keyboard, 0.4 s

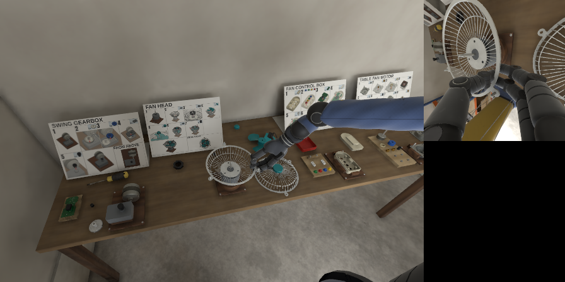R 190 739 578, -60 80 -7, 79 60 13, 0, tips 0 -4 174, 15 16 177, -15 9 177. Base. Camera 889, 0 71 71, 100 0 0

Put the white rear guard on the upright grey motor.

> f10
